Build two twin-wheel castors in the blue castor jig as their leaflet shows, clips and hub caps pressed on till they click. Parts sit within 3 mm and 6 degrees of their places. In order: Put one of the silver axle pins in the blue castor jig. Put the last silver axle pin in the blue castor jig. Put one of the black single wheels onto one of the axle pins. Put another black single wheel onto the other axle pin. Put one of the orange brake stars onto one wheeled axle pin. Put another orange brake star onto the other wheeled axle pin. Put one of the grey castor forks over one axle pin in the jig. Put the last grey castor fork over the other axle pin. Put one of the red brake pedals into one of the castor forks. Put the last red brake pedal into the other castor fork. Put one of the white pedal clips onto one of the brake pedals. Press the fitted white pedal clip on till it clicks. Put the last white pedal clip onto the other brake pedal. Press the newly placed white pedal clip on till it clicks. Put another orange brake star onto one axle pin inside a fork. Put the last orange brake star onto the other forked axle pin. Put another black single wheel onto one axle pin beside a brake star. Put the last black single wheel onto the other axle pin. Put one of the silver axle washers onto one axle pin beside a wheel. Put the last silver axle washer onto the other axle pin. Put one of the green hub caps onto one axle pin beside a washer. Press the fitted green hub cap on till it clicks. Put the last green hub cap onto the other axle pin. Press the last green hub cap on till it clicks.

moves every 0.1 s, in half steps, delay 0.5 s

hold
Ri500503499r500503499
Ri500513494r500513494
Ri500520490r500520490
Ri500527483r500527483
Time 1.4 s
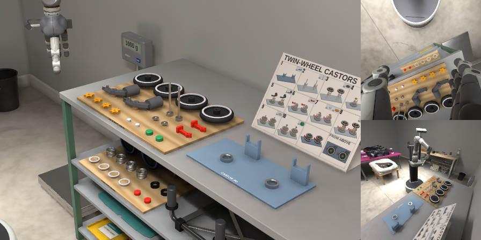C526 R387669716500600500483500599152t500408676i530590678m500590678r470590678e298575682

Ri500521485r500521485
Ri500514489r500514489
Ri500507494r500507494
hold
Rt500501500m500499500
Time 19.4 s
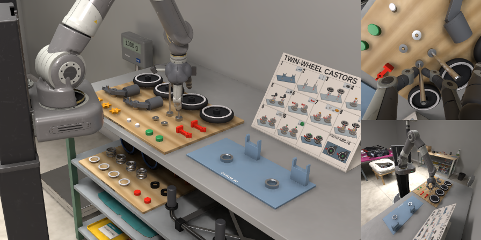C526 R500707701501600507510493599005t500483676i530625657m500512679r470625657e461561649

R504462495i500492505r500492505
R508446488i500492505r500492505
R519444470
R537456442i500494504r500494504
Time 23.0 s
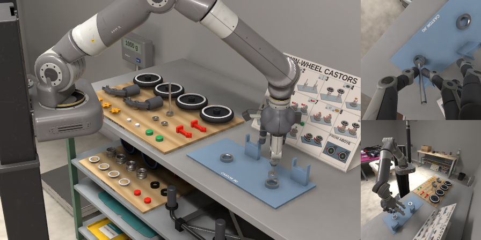C526 R571700590501600507510493599003t500484675i530595676m500510678r470595676e488577594

R500518500
R500516500
R500514500
hold
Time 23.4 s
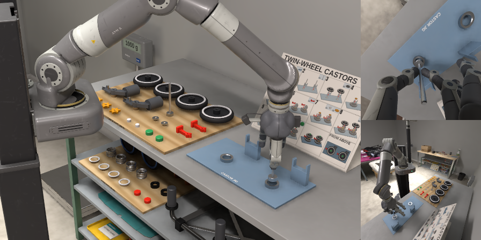C526 R571703590501600507510493599003t500484675i530595676m500510678r470595676e489578594

R500502500
hold
hold
R500498500t500505498m500492497
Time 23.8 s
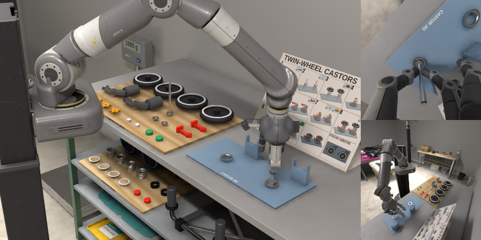C526 R571707590502600507510493599003t500484675i530595676m500510678r470595676e490580594

R500496500t500502499m500497499
Rt500499500m500501500
R500494500t500498500m500502500
R500478500t500497500m500503500
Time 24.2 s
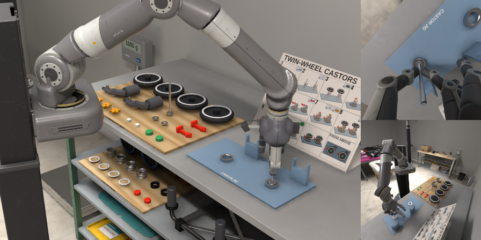C526 R571708590502600507510493599003t500484675i530595676m500510678r470595676e490581593

R500458500t500496500m500504500
R498432499t500491500i500514493m500511500r500514493
R498410501t500493500i500517491r500517491
R499402502t500496500i500516490r500516490
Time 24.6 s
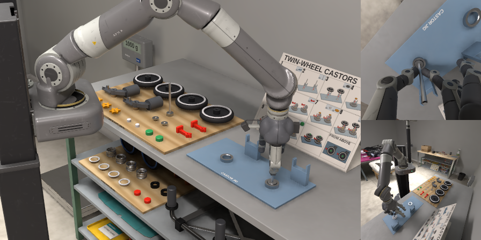C526 R571708590502600507510493599006t500483675i530595676m500512678r470595676e490580594

R496406505i500516489r500516489
R482424526i500513490r500513490
R467444551i500509493r500509493
R453468574i500503497r500503497
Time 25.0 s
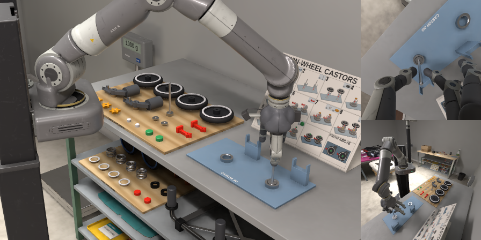C526 R571696590502600507510493599019t500477676i530603673m500519678r470603673e487576594

R443486586i500504496r500504496
R440496591
R439500593i500504496r500504496
R437502593i500505496r500505496
